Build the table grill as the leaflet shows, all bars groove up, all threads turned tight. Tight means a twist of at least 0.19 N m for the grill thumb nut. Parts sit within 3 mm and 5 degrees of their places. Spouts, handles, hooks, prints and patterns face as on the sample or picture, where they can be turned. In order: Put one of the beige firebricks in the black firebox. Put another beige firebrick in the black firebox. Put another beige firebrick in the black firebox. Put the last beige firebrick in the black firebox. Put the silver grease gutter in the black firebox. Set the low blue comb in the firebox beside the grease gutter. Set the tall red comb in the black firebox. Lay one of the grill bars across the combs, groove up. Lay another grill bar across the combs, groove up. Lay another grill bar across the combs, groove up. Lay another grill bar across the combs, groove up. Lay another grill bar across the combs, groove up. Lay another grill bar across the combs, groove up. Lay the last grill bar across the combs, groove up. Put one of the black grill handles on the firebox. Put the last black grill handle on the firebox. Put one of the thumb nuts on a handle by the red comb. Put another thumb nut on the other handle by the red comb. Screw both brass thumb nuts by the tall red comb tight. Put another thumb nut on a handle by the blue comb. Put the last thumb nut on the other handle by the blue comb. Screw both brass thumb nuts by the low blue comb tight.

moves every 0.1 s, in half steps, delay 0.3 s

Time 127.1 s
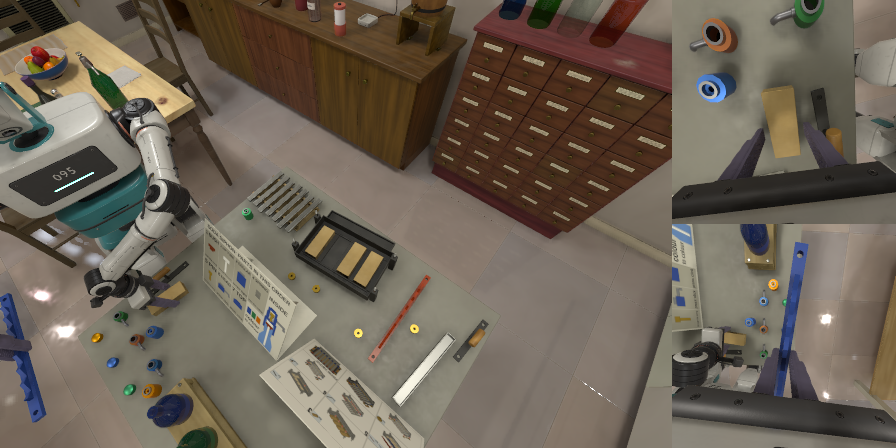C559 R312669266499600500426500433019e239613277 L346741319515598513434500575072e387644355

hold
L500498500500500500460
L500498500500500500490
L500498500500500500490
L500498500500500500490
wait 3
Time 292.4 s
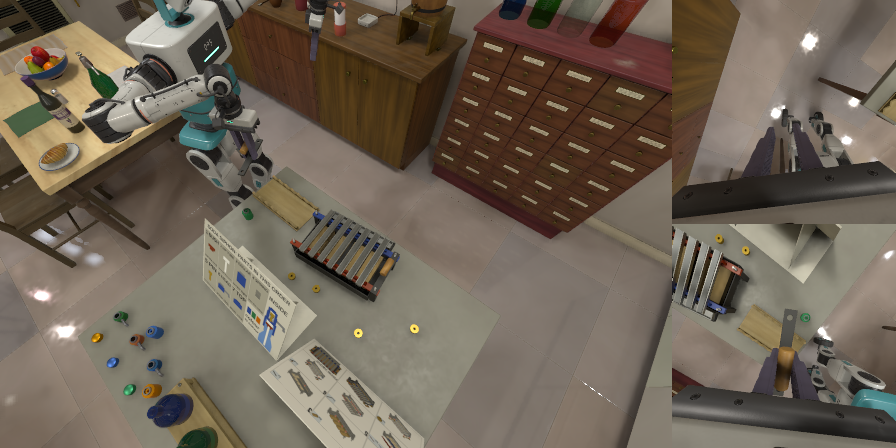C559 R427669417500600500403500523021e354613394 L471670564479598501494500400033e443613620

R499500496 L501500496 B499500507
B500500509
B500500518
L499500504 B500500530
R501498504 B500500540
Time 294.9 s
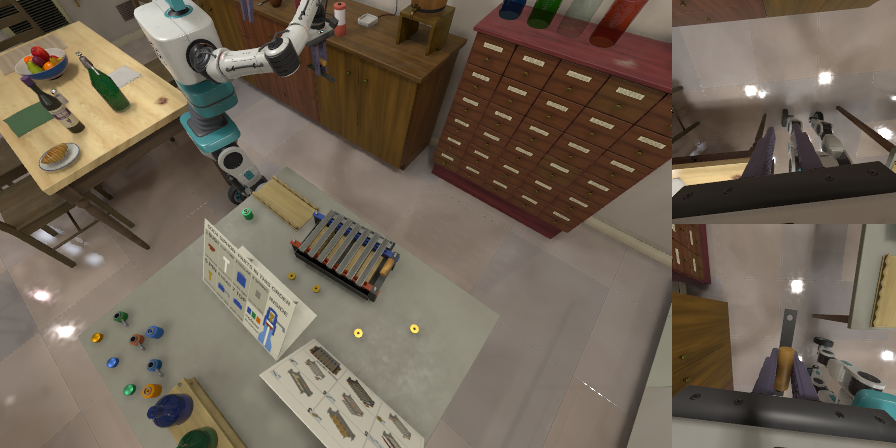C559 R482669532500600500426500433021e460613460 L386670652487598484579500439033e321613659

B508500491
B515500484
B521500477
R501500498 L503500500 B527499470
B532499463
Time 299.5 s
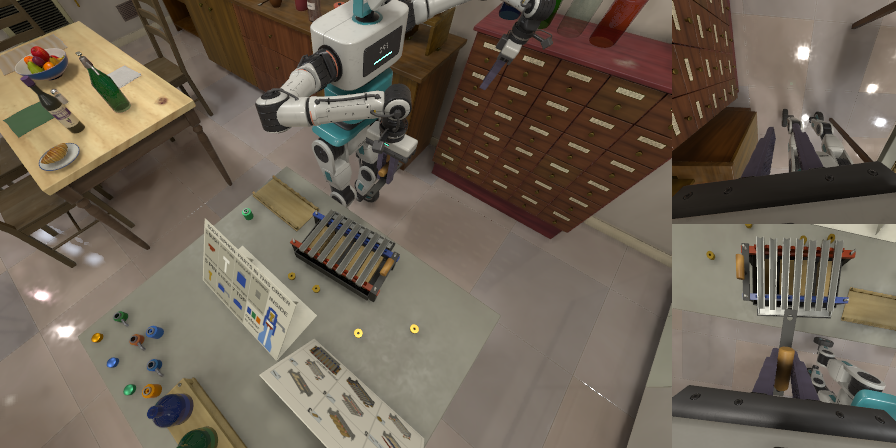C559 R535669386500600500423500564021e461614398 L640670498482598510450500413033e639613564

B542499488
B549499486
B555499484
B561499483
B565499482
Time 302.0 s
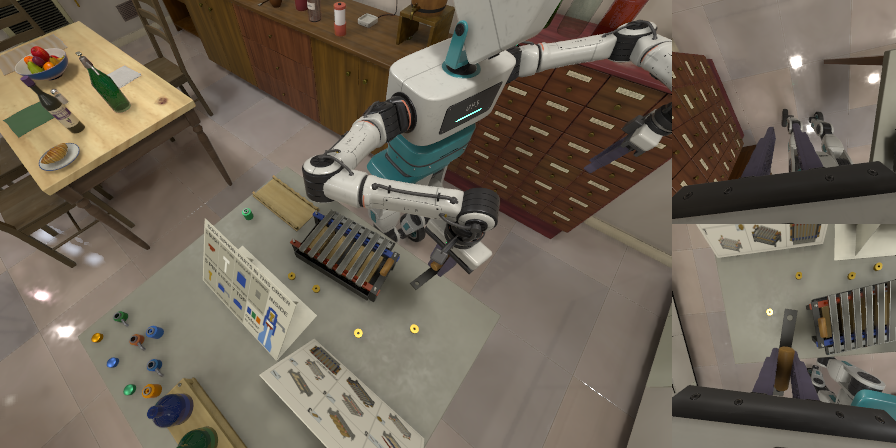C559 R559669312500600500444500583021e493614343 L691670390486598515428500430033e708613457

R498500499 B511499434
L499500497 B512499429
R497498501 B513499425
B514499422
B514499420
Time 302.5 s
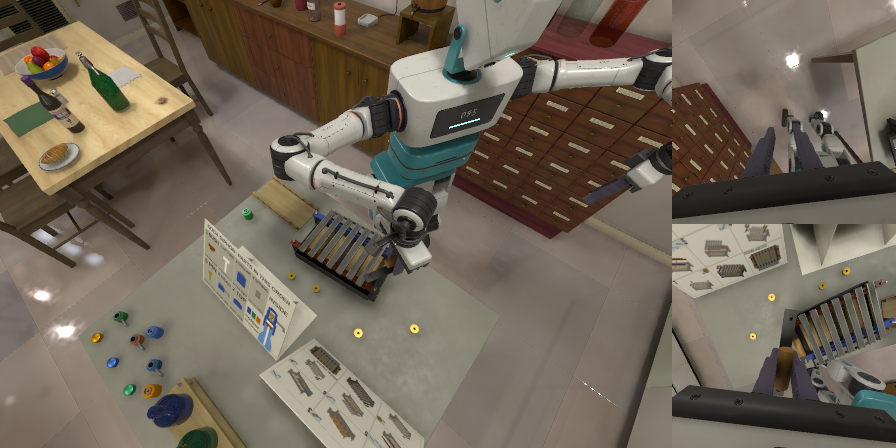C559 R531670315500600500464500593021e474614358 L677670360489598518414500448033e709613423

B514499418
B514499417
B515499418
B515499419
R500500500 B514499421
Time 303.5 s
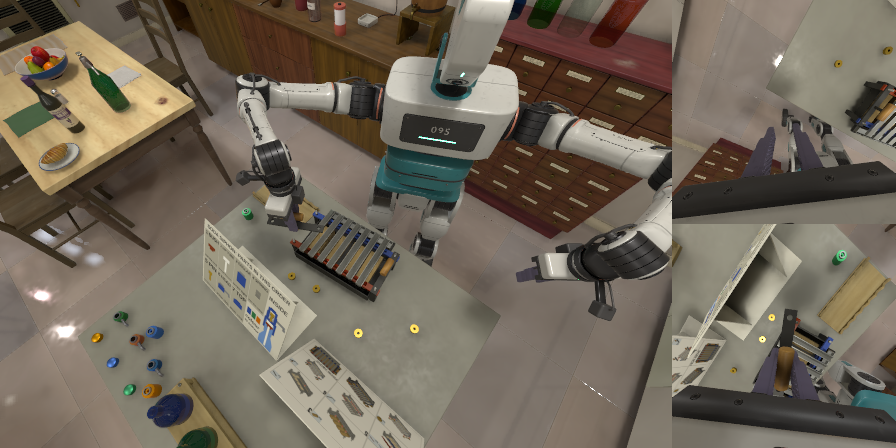C559 R465670350500600500524500597021e444614418 L611670304502598521400500507033e673613337

B509500447
R502498499 B508500455
L503500501 B507500462
B506500469
B504500477
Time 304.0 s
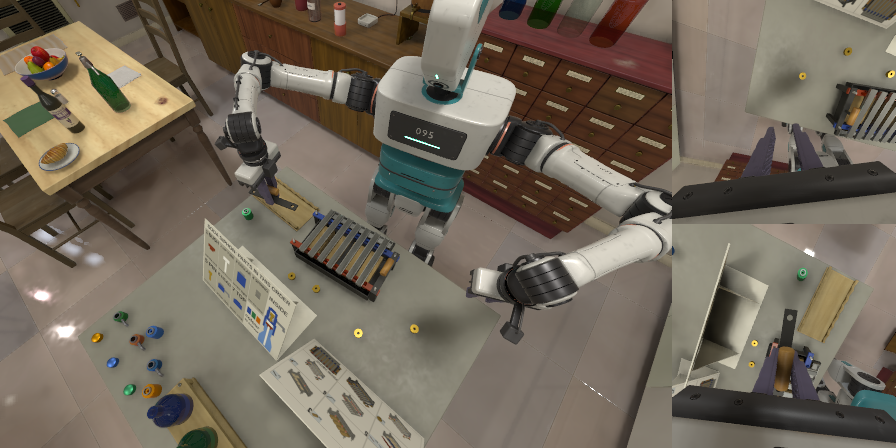C559 R448670372500600500545500589021e442614445 L580670294506598520404500529033e646613312

B502500485
R502498499 L504500499
hold
hold
hold
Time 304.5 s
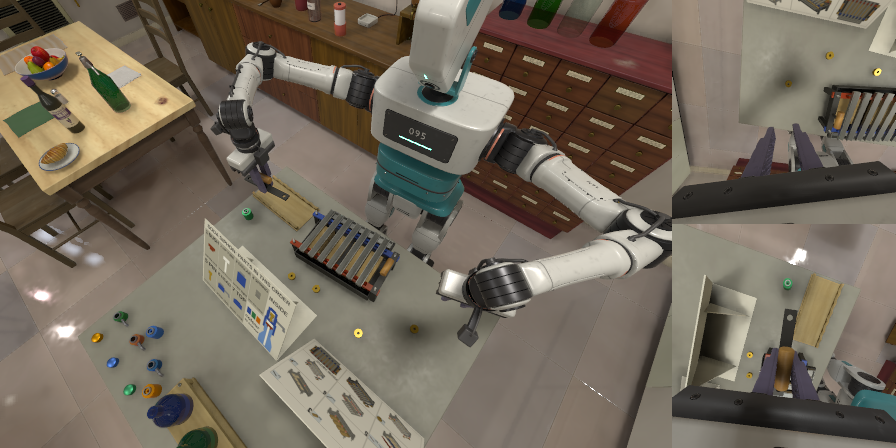C559 R442670382500600500553500585021e444614456 L567670293508598519407500538033e633613303

hold
R504504499500494500500 L497520500498496501509
R509510496500486500500 L495544496496492501500
R514518495500476500500 L491572491493486500500
R517522493500470500500 L486592491491484501500
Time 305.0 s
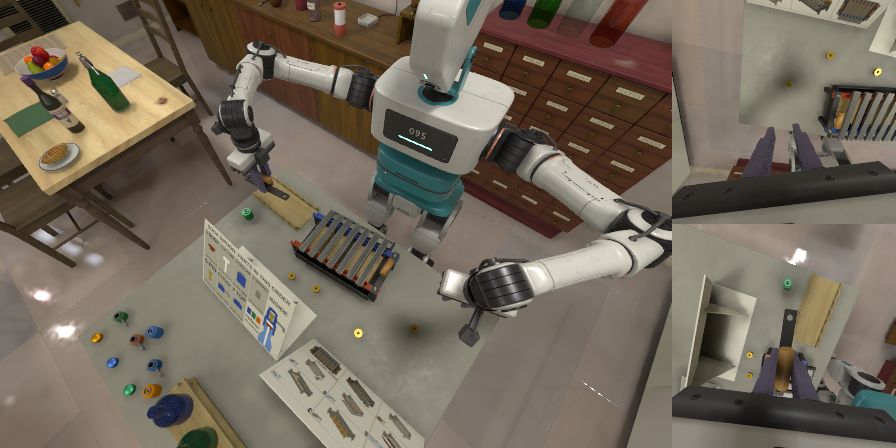C559 R443670382500600500552500585021e444614456 L568670292508598519407500537033e633613303

R520524493500466500500 L486604491491482501500
R521526492500464500500 L486606491490480503500
R520526493500464500500 L486606491490480503500e495532494
R521526495500466500500 L483604490490480503500e491528494
R520526493499466498500 L483606490488480504500e485534493
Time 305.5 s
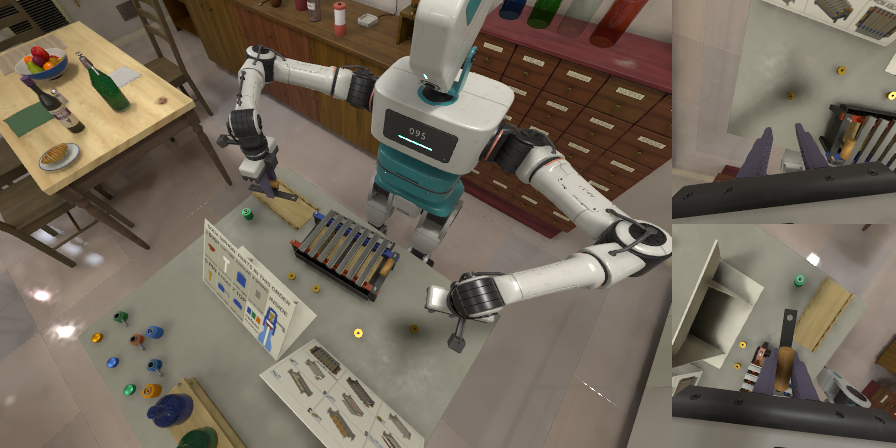C559 R447675380500600500529500596021e443615455 L564693290505599513403502524042e634620302

R520528493499464498500 L486606491488480504500e484534495
R521528492500464500500e499504491 L486602491490482503500
R522528493500466500500 L486594491491484501500
R521526492500466500500 L492574493494490502500
R520528493500464500500 L498552497497494502500
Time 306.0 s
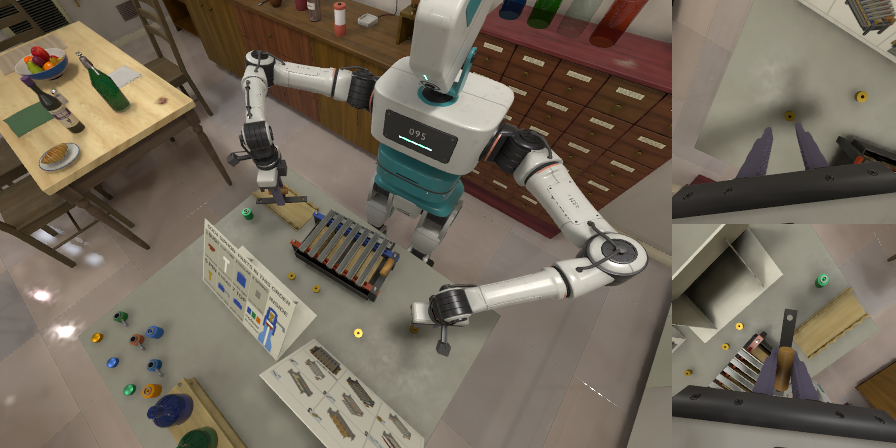C559 R453683378500600500495500600021e443618453 L560722288501600504400501505042e630629300

R521526492500464500500 L499524498
R521528492500466500500
R520528493500466500500
R520528493497464500500
R521528495499464498500e501502487 L500500500
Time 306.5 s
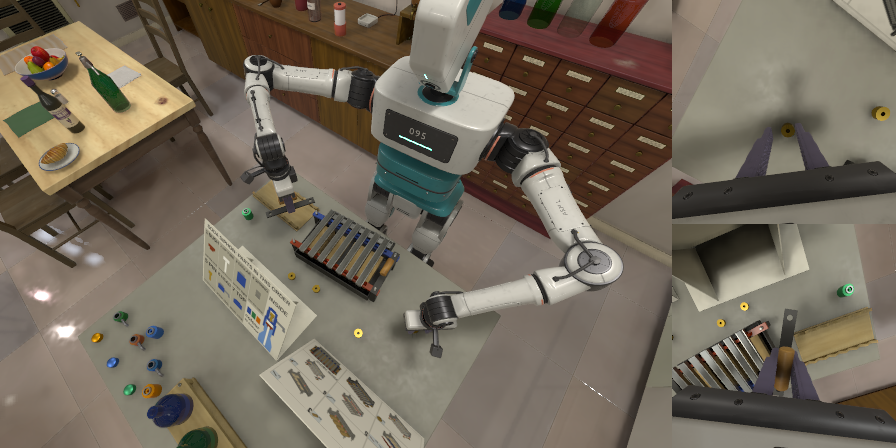C559 R459691376500600500463500593021e442620450 L559737287500600500400500498042e625636299

R521528492500464500500
R521528492500466500500
R520530493500466500500
R518534494500468500500
R518536494500470500500
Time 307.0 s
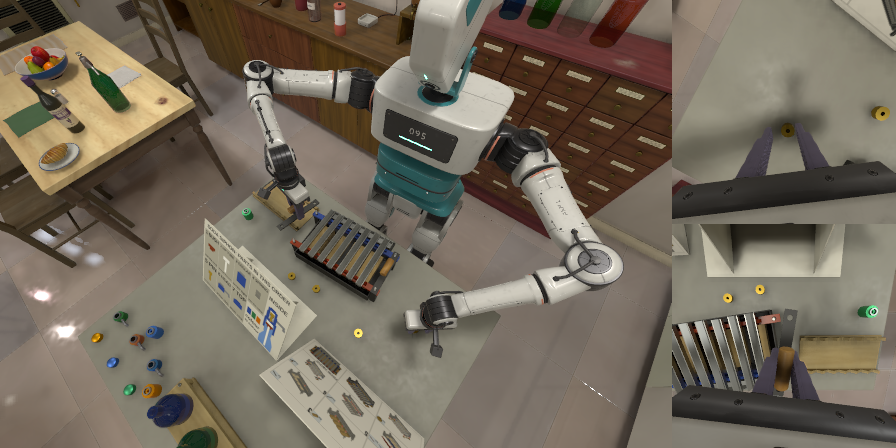C559 R464699374500600500434500575021e442621446 L559737287500600500400500498042e625636299

R512538496500480500500
R506536498500490500500
R502522499
hold
hold
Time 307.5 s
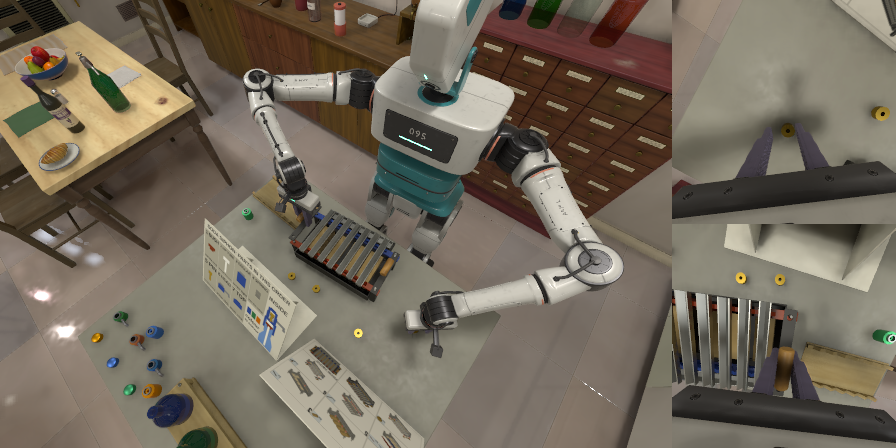C559 R468709373500600501417500556021e442625441 L559737287500600500400500498042e625636299

R500498500
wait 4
R495498504 L494510505
R489498505497498500500 L487520509
L490526507
R497500502500500500500 L497524502
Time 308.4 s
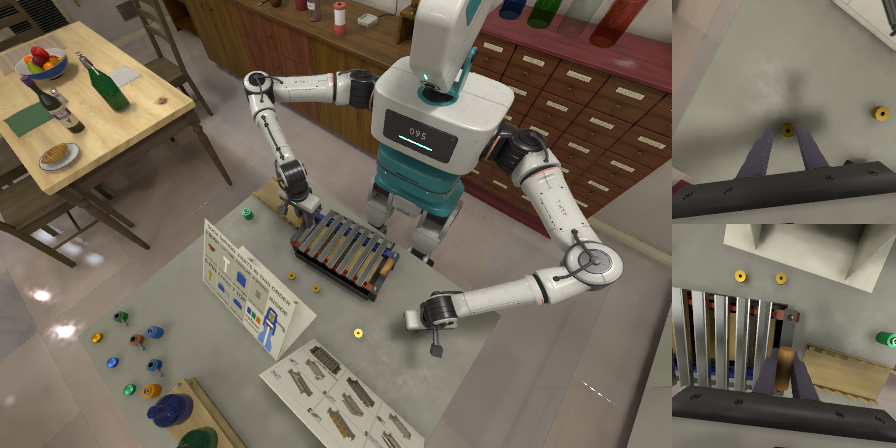C559 R468711373500600500417500555021e441627440 L559737287500600500400500498042e625636299

L500514500
hold
R500498500 L500500500
L500500500500500500460
L502500499500500500460
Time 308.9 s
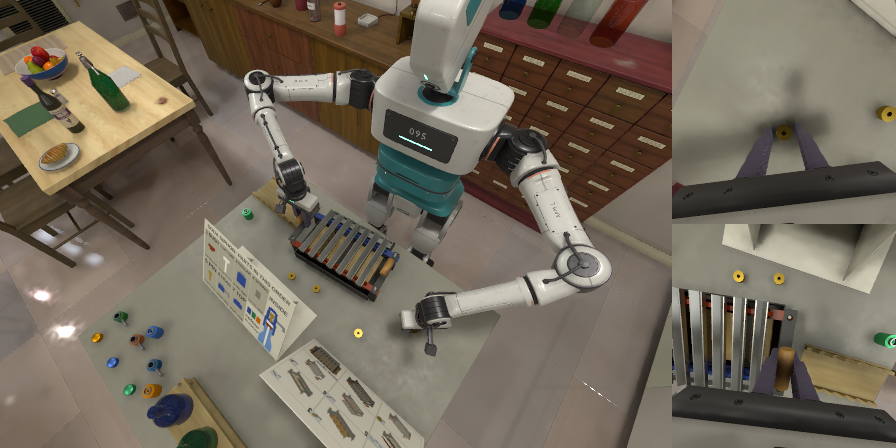C559 R467711373500600500416500555021e441627442 L557742288500600500400500498042e622639299

L500500500500500500460
hold
L500500500500500500466
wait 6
R500502500
R500506500
R500508500500502500500
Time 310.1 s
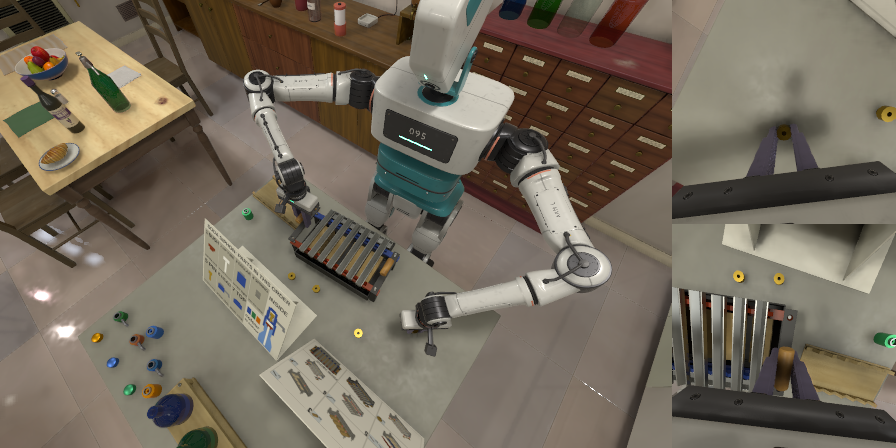C559 R467711373500600500416500555021e441627442 L557742288500600500400500498024e622639299

R502510499
R503510500
R501510502
R500510500
R499512498
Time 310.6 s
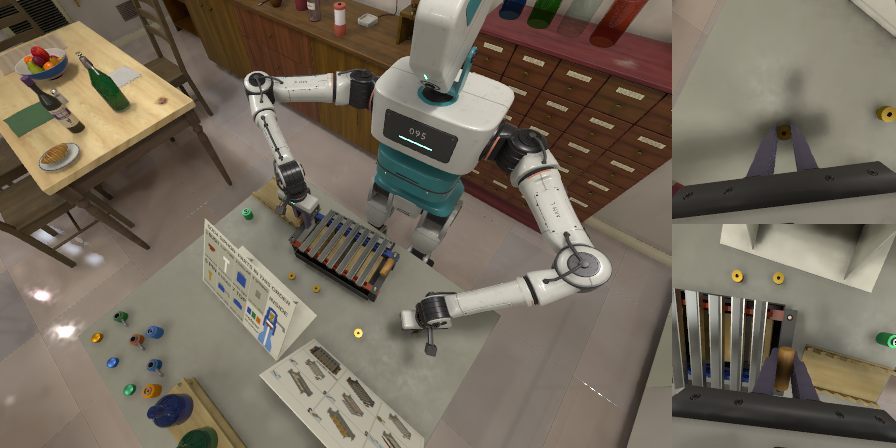C559 R467713373500600500417500556021e441628442 L557742288500600500400500498024e622639299

R500510500
R500510500
R500510500
R500510500e501498494
R500510500
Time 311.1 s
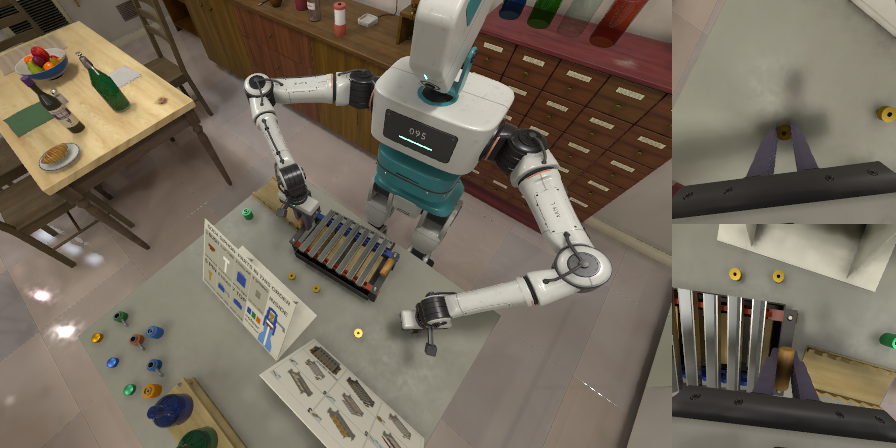C559 R467716373500600500417500556021e441629441 L557742288500600500400500498024e622639299

R500508500
R501506502
hold
hold
R500500500500500500500
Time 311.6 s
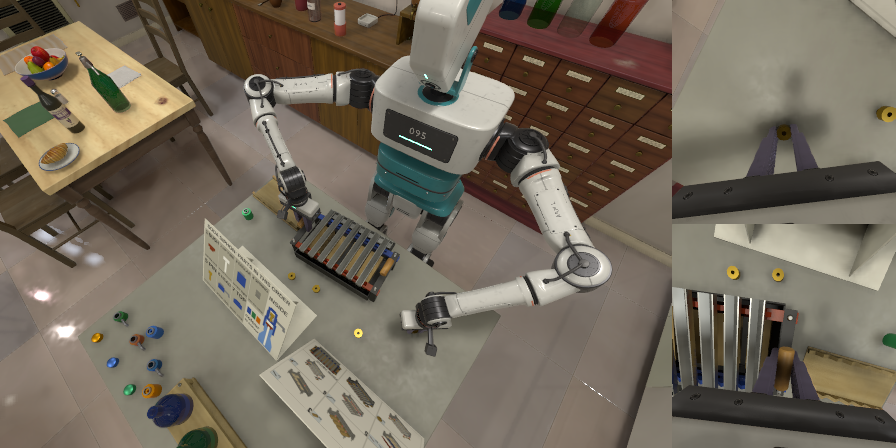C559 R467719373500600500417500556021e441629441 L557742288500600500400500498024e622639299

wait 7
R500500500500500500512
hold
hold
hold
R500496500
R500480500
R500462500
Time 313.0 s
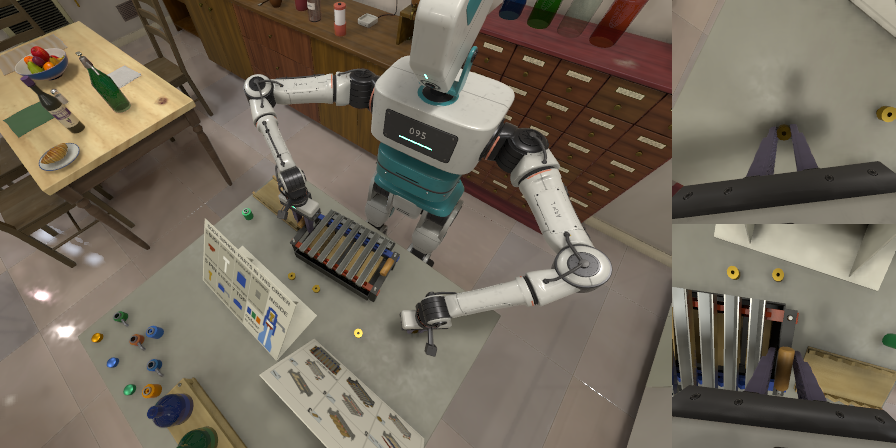C559 R467719373500600500417500556033e441629441 L557742288500600500400500498024e622639299

R500442500
R500428500500500500509
R500426497500504500500
R503436490500510500500
R505460476500520500500e505476479
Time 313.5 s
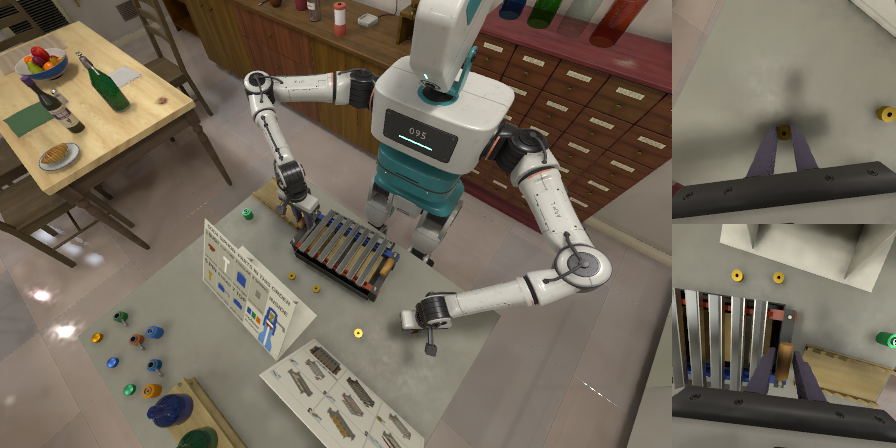C559 R467711373500600500417500556033e441627442 L557742288500600500400500498024e622639299

R506482464502530499500
R505496456502536499500 L500500500
R505502456500538500500
R505502456498538501500
R505502456500536500500
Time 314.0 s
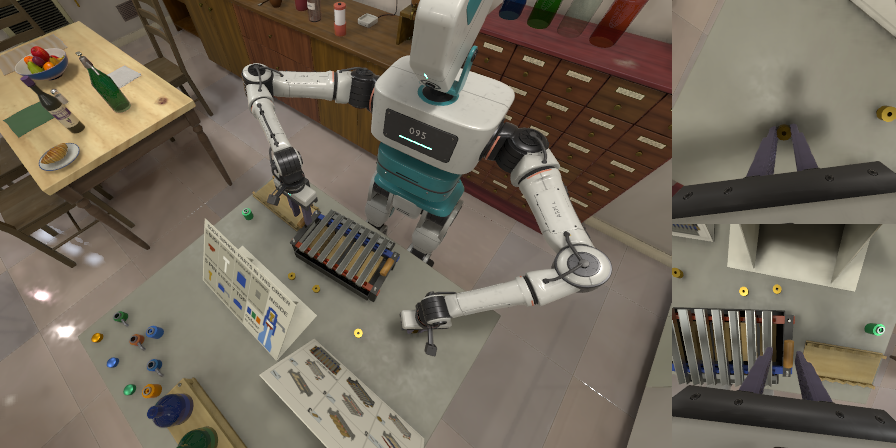C559 R468697369500600500426500567042e442620439 L557742288500600500400500498024e622639299

R507506455500536500500
R507508455500538500500e514494455
R505508456498538501500
R505508456498536501500
R505512456500536500500
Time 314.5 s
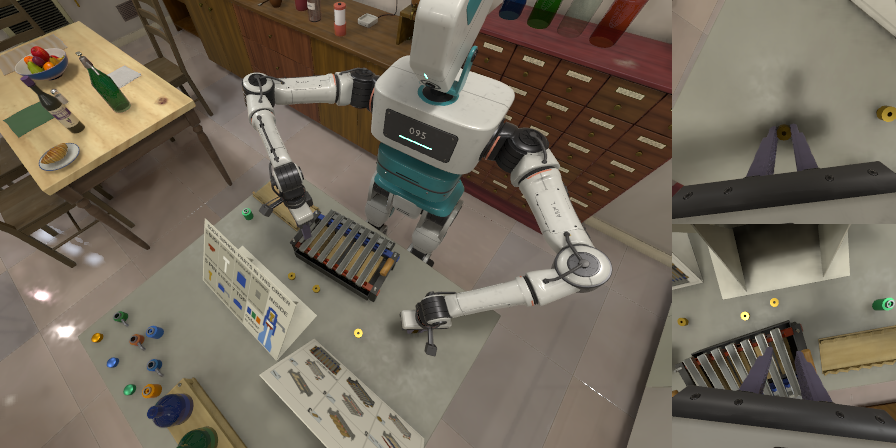C559 R470698357500600500454500589042e445620427 L557742288500600500400500498024e622639299

R505512456500536500500
R506512458498536501500
R506510458498536501500
R505510456497538500500
R507512455499538498500e522502462
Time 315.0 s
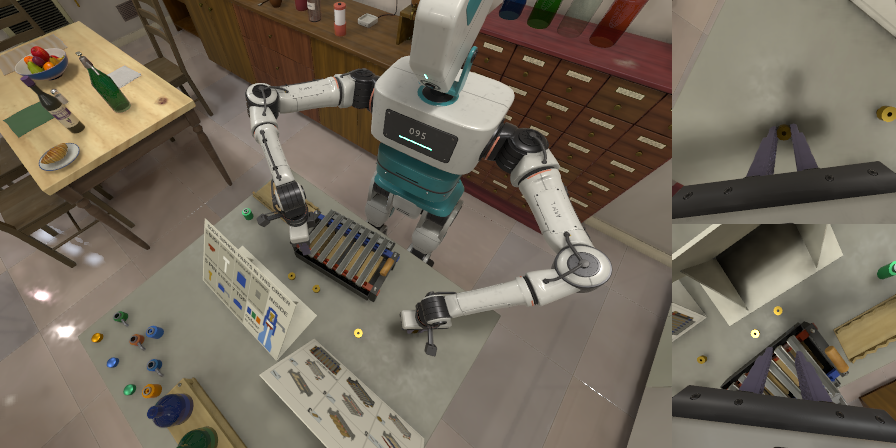C559 R471700345500600501487499599042e449621415 L557742288500600500400500498024e622639299

R507512455500536500500
R505510456498536501500
R505512459498536501500
R504510462500532500500
R505508469500524500500
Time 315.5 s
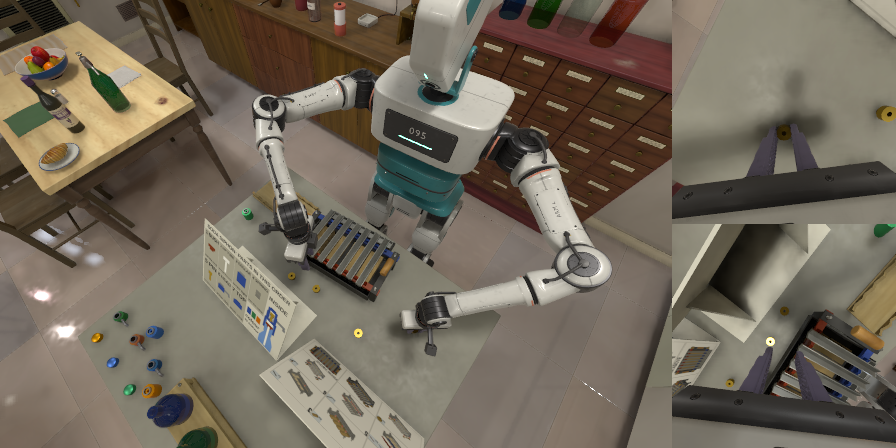C559 R473703333500600500523500597042e455622404 L557742288500600500400500498024e622639299

R503504480498516501500
R501502492498508501500
hold
hold
R500500500500500500500
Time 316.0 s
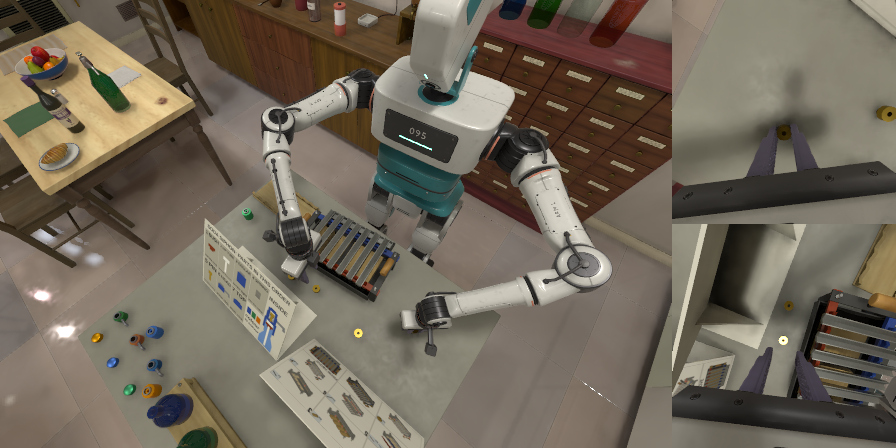C559 R474706324500600500547500588042e460625396 L557742288500600500400500498024e622639299

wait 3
R506512498
R510526497
R509536499
R502540499
R500544500e504516495
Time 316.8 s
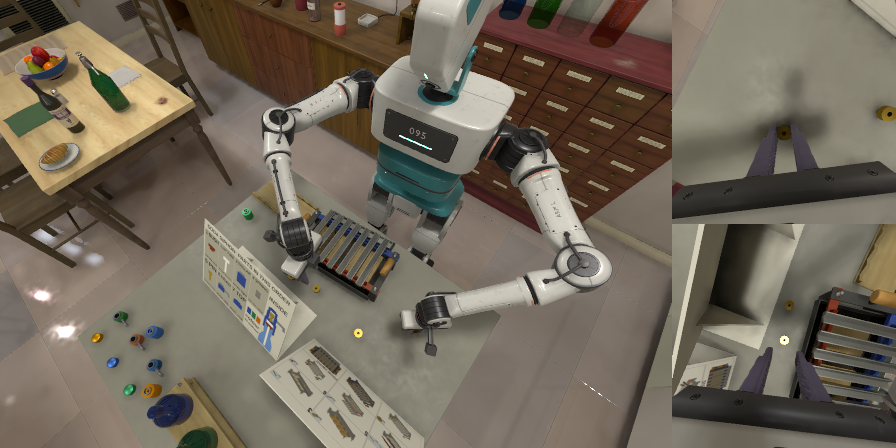C559 R475707323500600500548500588042e461625396 L557742288500600500400500498024e622639299

R500544500
R502544499
R500546500
R500544500
R500544500
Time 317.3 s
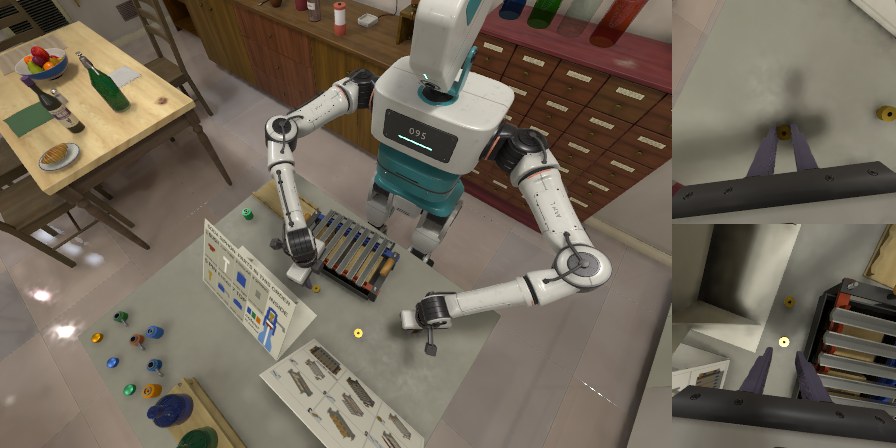C559 R476718323500600500548500588042e462631394 L557742288500600500400500498024e622639299

R499544498
R498544501
R500540500
R500532500e506514495
R500520500e505506496
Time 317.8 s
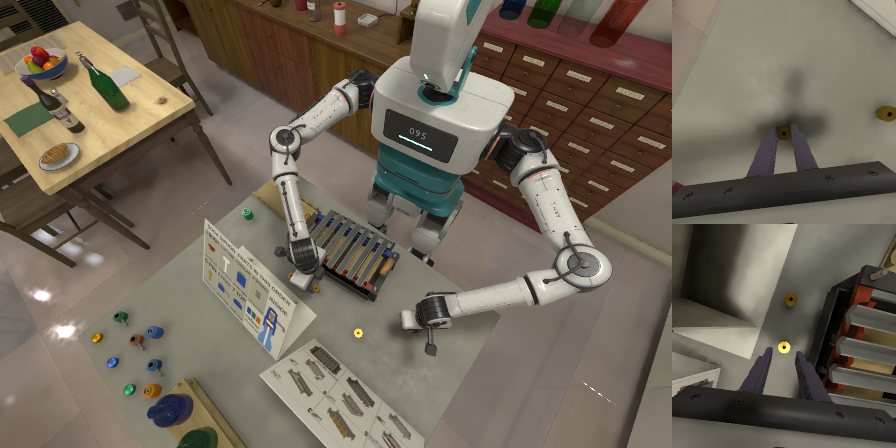C559 R476730323500600500548500588042e463638393 L557742288500600500400500498024e622639299

hold
R500500500
hold
R500502500
R500512500
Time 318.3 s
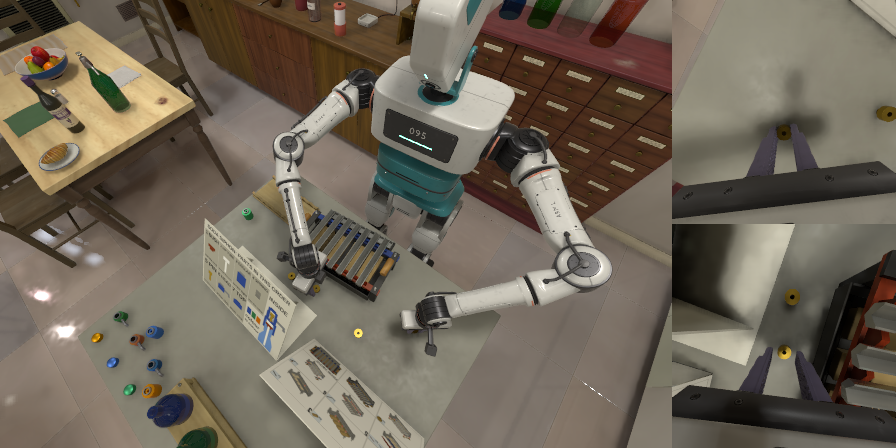C559 R476737323500600500548500588042e464642392 L557742288500600500400500498024e622639299

R500522500500500497500
R500524500
R500518500500500500500
R502510499
R500504500
hold
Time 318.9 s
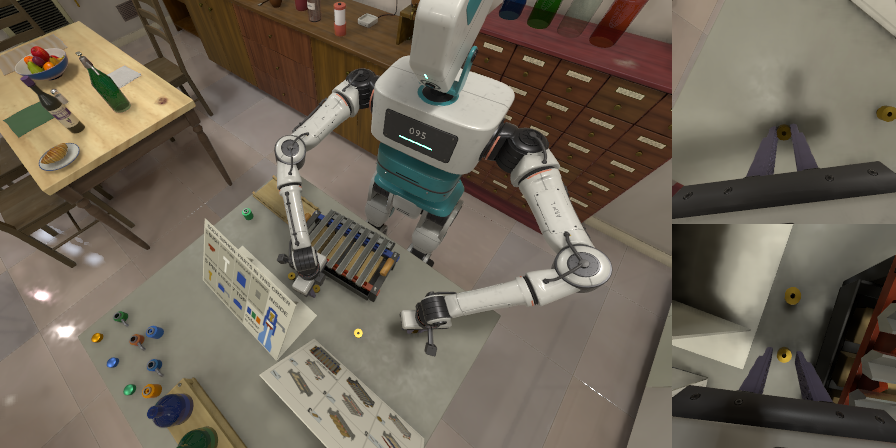C559 R476741323501600500548500588042e465644392 L557742288500600500400500498024e622639299

R500500500500500500460
R500500500500500500460
R500500500500500500460
hold
R500500500500500500474
hold
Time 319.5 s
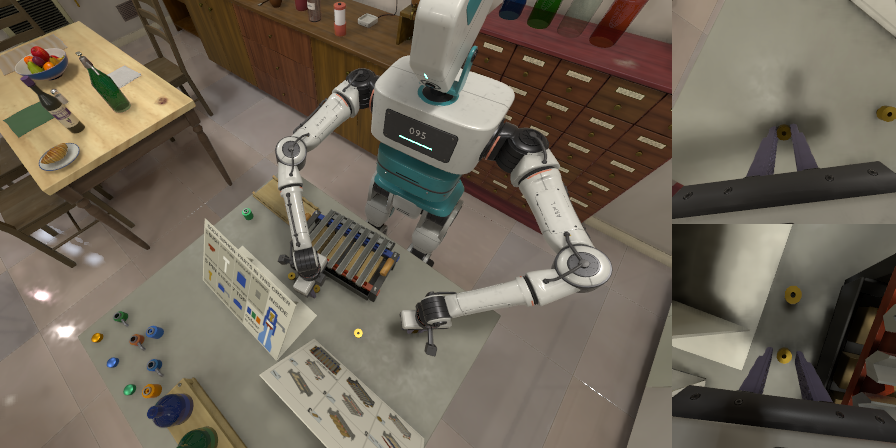C559 R476742323500600500548500588033e466645391 L557742288500600500400500498024e622639299

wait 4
R500480500 L498482501
R500460500 L494460505500498500500
R500440500 L482442516500490500500
R500430500e487454509 L468432528500484500500
R500426500e491452504 L454428539499478498500
R501426502e490458507 L447428543500474497500
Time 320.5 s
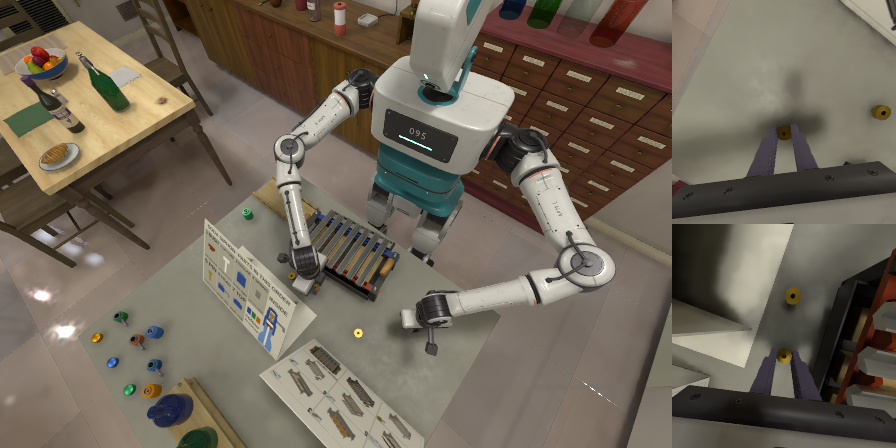C559 R476738323500600500548500588025e465643392 L556738288500600500400500497024e623637299

R500426500e493458510 L444430546502472499500
R498428501 L444430549501470502500
R500428503500498500500 L444430549500470500500
R498430507500494500500 L444428546500472500500
R491448519500484500500 L446432545500472500500
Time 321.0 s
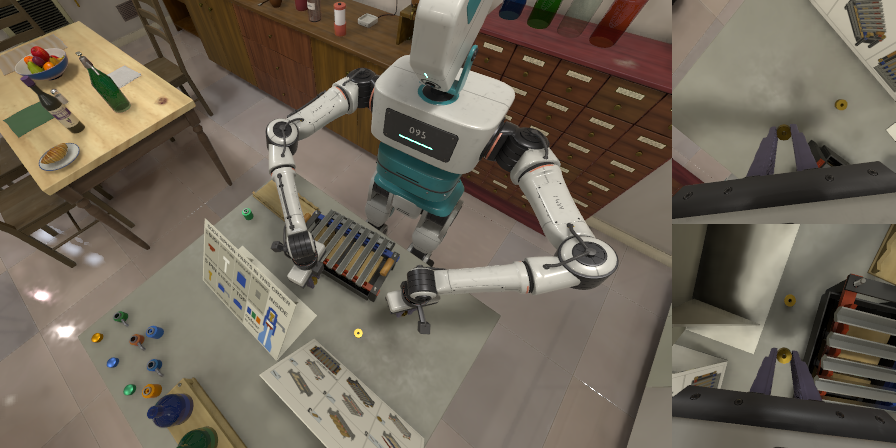C559 R476718323500600500548500588025e462631394 L544719298500600500403500476024e616629298

R486466528500472500500 L449440542500474500500
R483482535502466499500 L459456535501480502500e459470512
R483490535502466499500 L469476525501484502500e470480510
R483494535500466500500 L484490512
R483494535500464500500e481490531
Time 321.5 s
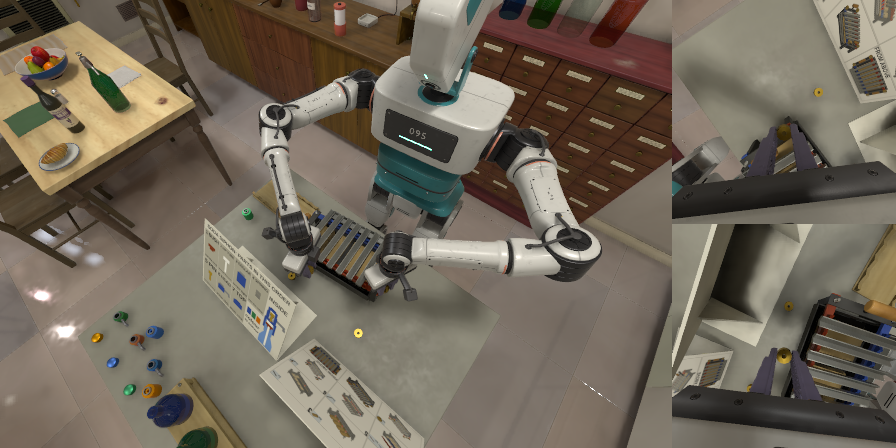C559 R474703327500600499537501593025e458623400 L530701311500600499413500451024e603620301

R483494535500464500500
R483494535501466502500 L500500500500500500500
R482496536501466502500 L500500500
R482496536502464499500
R482494536502464499500
